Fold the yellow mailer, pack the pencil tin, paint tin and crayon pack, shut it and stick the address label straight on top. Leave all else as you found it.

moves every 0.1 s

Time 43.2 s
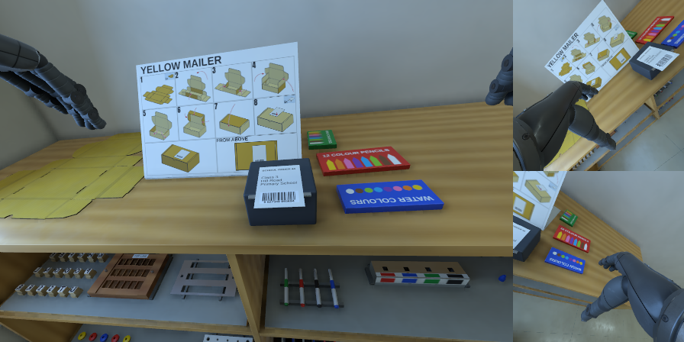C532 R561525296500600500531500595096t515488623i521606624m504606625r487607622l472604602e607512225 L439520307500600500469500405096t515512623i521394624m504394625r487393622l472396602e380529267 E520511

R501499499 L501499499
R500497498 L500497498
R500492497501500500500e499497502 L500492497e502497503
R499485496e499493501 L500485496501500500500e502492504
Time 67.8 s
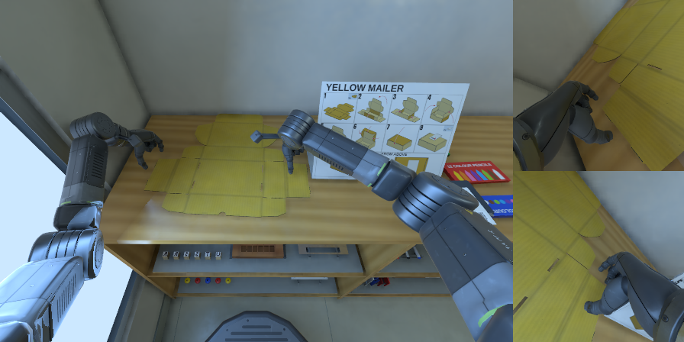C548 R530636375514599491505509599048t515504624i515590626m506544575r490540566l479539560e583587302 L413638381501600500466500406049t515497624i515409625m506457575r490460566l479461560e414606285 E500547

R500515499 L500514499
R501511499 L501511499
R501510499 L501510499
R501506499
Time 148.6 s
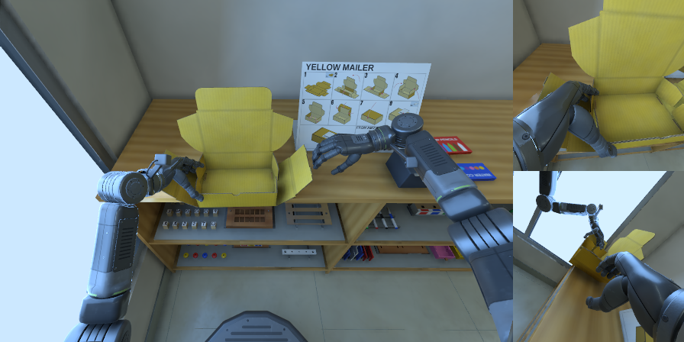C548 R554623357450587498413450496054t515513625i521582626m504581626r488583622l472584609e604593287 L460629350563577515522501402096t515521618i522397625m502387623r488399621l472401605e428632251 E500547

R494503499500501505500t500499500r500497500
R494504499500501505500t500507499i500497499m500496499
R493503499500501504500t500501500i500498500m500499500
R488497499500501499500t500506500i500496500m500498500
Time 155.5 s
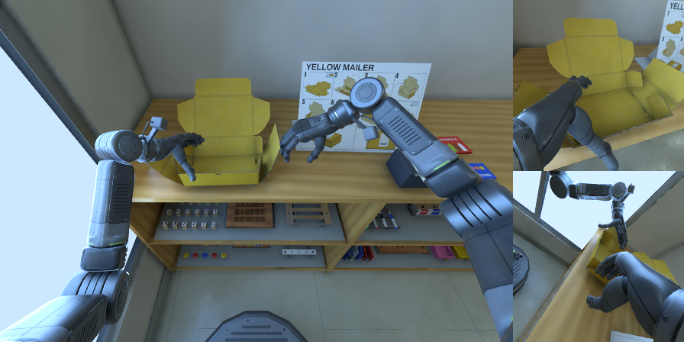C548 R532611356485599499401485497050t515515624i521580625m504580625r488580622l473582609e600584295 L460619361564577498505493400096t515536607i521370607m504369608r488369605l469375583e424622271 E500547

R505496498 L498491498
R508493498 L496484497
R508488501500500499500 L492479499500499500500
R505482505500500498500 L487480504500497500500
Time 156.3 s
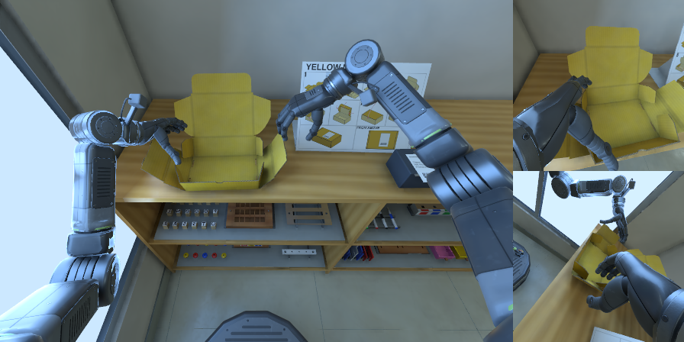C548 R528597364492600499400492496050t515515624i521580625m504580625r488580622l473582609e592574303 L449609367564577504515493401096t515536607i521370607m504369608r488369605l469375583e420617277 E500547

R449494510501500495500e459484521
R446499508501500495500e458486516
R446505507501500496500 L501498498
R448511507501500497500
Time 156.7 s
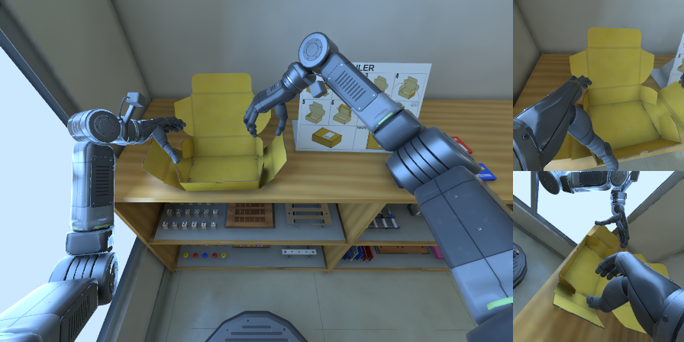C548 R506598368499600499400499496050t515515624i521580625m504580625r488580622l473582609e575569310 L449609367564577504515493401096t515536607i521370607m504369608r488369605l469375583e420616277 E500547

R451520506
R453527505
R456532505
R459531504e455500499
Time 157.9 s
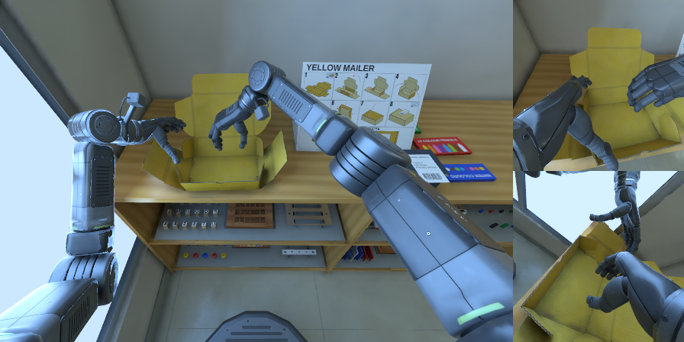C548 R483613371500600500400500496050t515515624i521580625m504580625r488580622l473582609e549569311 L449609367564577504515493401096t515536607i521370607m504369608r488369605l469375583e420616277 E500547

hold
hold
hold
hold
R501516499e498504499
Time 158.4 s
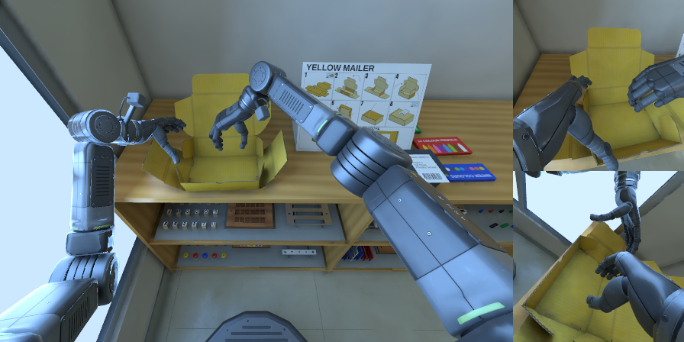C548 R483614371500600500400500496050t515515624i521580625m504580625r488580622l473582609e550569311 L449609367564577504515493401096t515536607i521370607m504369608r488369605l469375583e420616277 E500547

R501533499e496508498
R501544498e494511497
R501542498e490511498
R501540498e487509496
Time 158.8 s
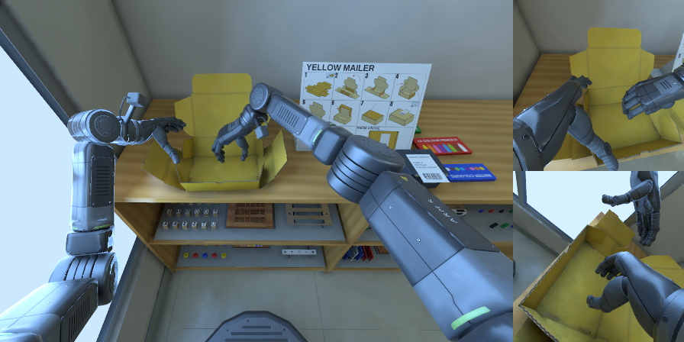C548 R483627371500600500400500496050t515515624i521580625m504580625r488580622l473582609e548573310 L449609367564577504515493401096t515536607i521370607m504369608r488369605l469375583e420616277 E500547

R501535498e484509496
R501527499
R501519499
R501509499
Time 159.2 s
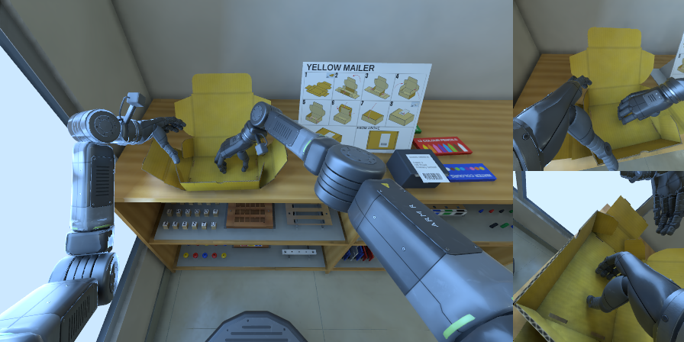C548 R483640371500600500400500496050t515515624i521580625m504580625r488580622l473582609e542576308 L449609367564577504515493401096t515536607i521370607m504369608r488369605l469375583e420616277 E500547

hold
Rt499500500
hold
Rm499500500
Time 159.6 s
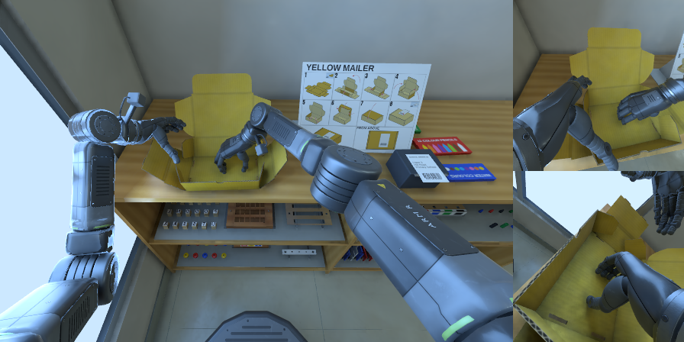C548 R483641371500600500400500496050t515514624i521579625m504580625r488580622l473582609e540576309 L449609368564577504515493401096t515536607i521370607m504369608r488369605l469375583e420616278 E500547

R505503496 L505500498
R512503492500501500500 L511501496500499500500
R518503488 L517503494
R522503486i501499500 L519502493
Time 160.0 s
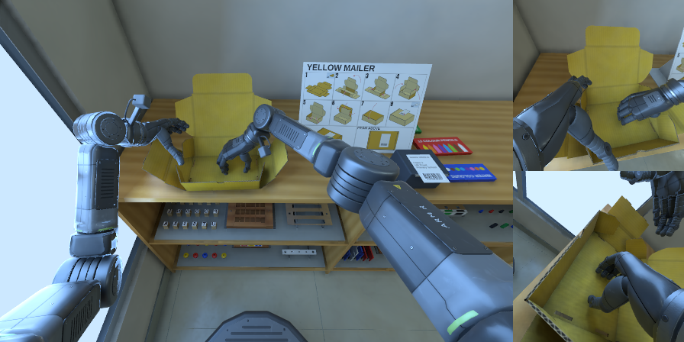C548 R486641369500600500400500496049t513516624i520581625m503580625r488580622l473582609e552578309 L453610366564577505516493402096t515536607i521370607m504369608r488369605l469375583e422618276 E500547

R522503485m501500500 L518502492
R521503485t502497501i501498500 L517503492
R521503485499501499500i500497500 L517504493
R521503486t503496501i500497500 L518503493e512506497
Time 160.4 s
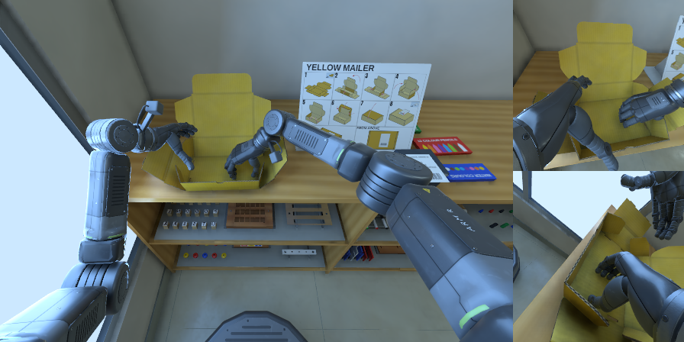C548 R493641364500600500400500497048t513517624i521580625m504580625r488580622l473582609e565580309 L459611364564577505516493402096t515536607i521370607m504369608r488369605l469375583e425620275 E500547

R521503486t503495501 L518503493
R521503486500501500500e529501495 L519503493499500500500
R521503486e528500494 L518503493
R522503486e526500493 L518503493e504504496
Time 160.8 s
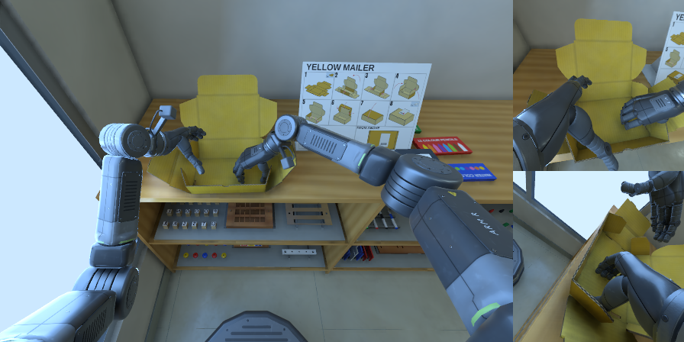C548 R500641360499600500400499498050t515515625i521580625m504580625r488580622l473582609e576580307 L466613361564577504516492402096t515536607i521370607m504369608r488369605l469375583e429622273 E500547

R518503488t501497500i500498500 L514502494e499502496
L507501496
hold
hold
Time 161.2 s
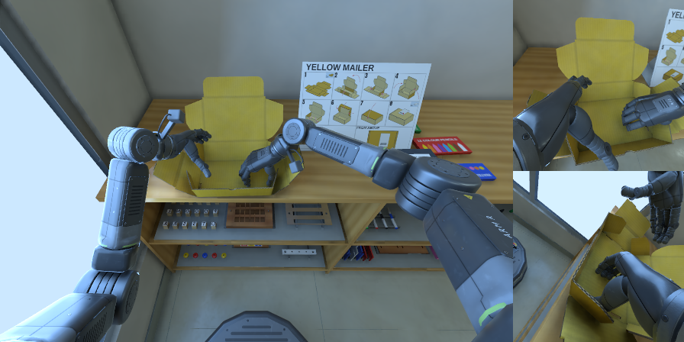C548 R504641357499600500400499498050t515514625i521579625m504580625r488580622l473582609e581580306 L469614360564577504516492402096t515536607i521370607m504369608r488369605l469375583e429623272 E500547

Rt500498499
R501502498t500498499 L500499500
R495496502 L497500503
R486490508i501499500 L492502506
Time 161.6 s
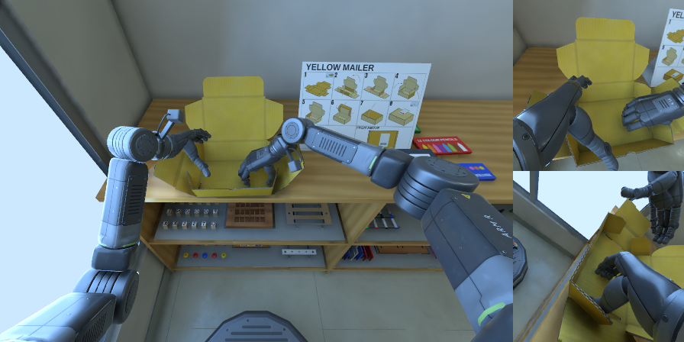C548 R502640358500600500400500498051t515512624i521578625m504579625r488580622l473582609e580580306 L468614361564577504516492402096t515536607i521370607m504369608r488369605l469375583e428623272 E500547

R475490518500499499500t500501500 L489503508499499500500
R470496522500498499500i500501500 L488503507
R478507515 L488503507
R491513505 L489502507
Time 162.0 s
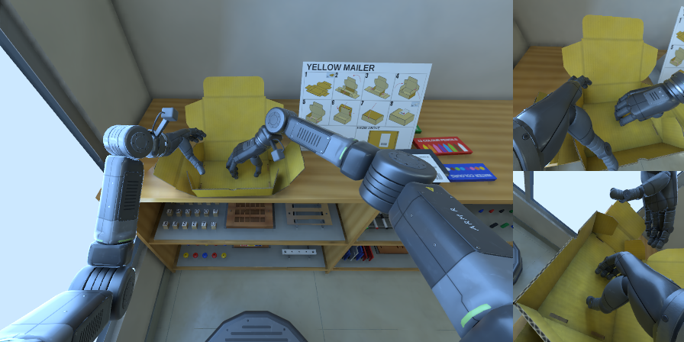C548 R494640364500600499400500496051t515513624i521578625m504579625r488580622l473582609e565579309 L465616363564577504517491402096t515536607i521370607m504369608r488369605l469375583e427622273 E500547

R500511499i500501500 L490502508499500500500
R503507499 L491502508
Rt500501501 L490504509499499500500
Ri500502501 L490504508
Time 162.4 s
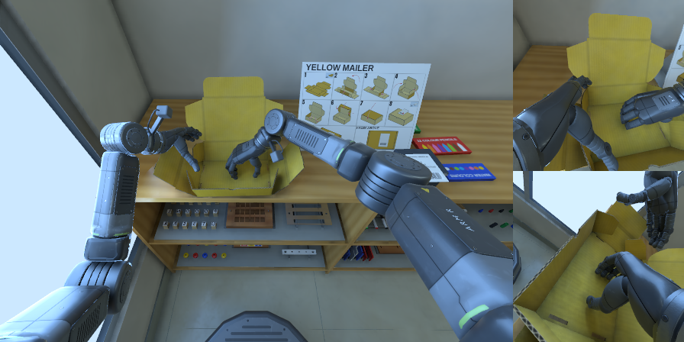C548 R493641365500600500400500496050t515514624i521578625m504579625r488580622l473582609e563580310 L459618368564577503517490402096t515536607i521370607m504369608r488369605l469375583e425620276 E500547

Ri499502501m499500501 L493502505
hold
Rt499501500i499503500
Ri499504500
Rm500501500
hold
Ri500503500
Rt499501500 L501499501
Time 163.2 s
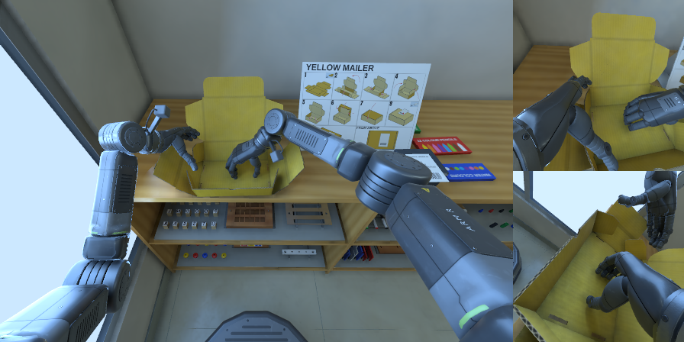C548 R493641365500600500400500496050t515514624i521579625m504579625r488580622l473582609e563580310 L458618369564577503518490402096t515536607i521370607m504369608r488369605l469375583e425619276 E500547

hold
hold
Rm500500501 L501500500
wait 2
Rt498501500 L500511501495500499500
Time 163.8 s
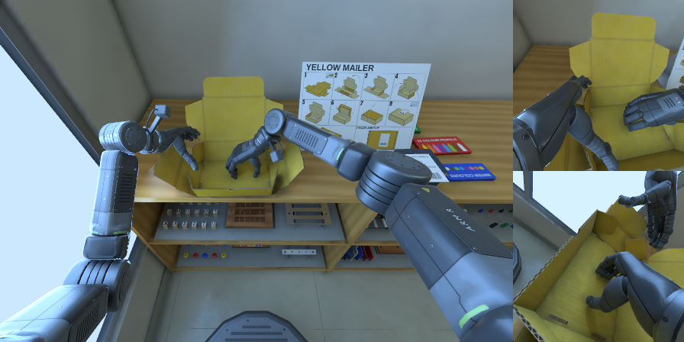C548 R493641365500600500400500496050t516514624i521580625m504579625r488580622l473582609e563580310 L458618369564577503518490402096t515536607i521370607m504369608r488369605l469375583e425619276 E500547

R502507499500500500500 L500522502491500498500
L500524501491500498500
Ri501502501 L501517497494500499500
Rm500501501 L502509491498501500500
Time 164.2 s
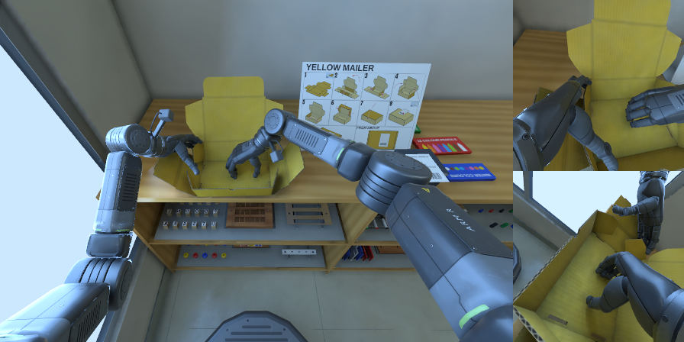C548 R493641365500600500400500496051t516514624i521580625m504579625r488580622l473582609e563580310 L458626369566575496517480404096t515536607i522369607m504369608r488369605l469375583e425619277 E500547

L502506485501502501500
L502504483504502501500m500502501
R502508498i500501500 L502504482505502501500i497501500m501503502
L503505483504502500500m501504502
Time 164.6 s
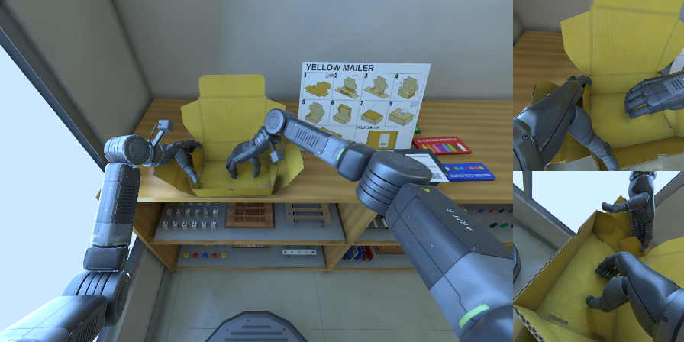C548 R493641365500600500400500497051t515514624i521580626m504579626r488580622l473582609e563580310 L459627363565576498515485402096t515536607i523370607m503367606r488369605l469375583e424623270 E500547

Rt497502500m499501500 L503507485504502500500i496500500m501505503
Ri501500500 L502509487506502500500m501506503
Rm499502500 L502511490507502501500i496499499m502507504
L502508493505501501500i496499499
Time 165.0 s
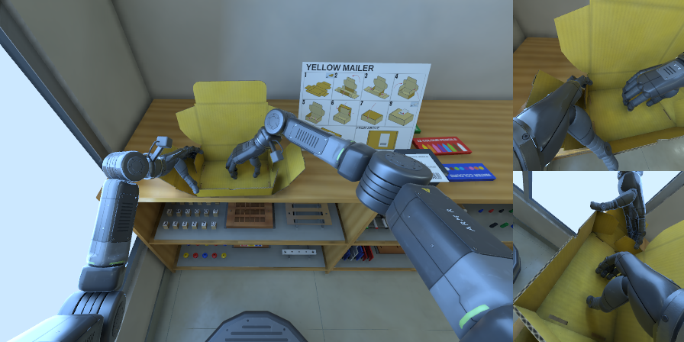C548 R493641365500600500400500497051t515514624i521580626m504579625r488580622l473582609e563580310 L459630358564577504513494401096t515536607i523371608m502366606r488369605l469375583e424627263 E500547

Li495499498m503508504
Lm504509505
Ri501499500m500501501 Lt499500500
Li494499499m504510505
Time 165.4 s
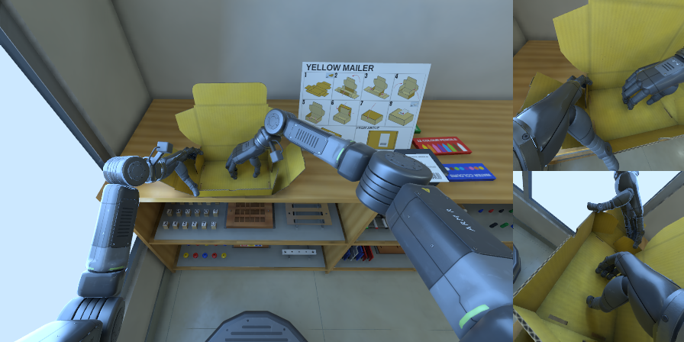C548 R493641365500600500400500497051t515514624i521580626m503580625r488580622l473582609e563580310 L459631358564577505513496401096t516537606i523371607m502366606r488369605l469375583e424627261 E500547

Rm501501501 L501502500t499495506i497504505m503511508r500506505l502505506
Ri500499500 Lt499488510i498510509m502515512r500512510l503510511
L501501501t499488509i498512509r500513510l502511511
L501502502t498492506i498507505m502515510r500506504l501505505
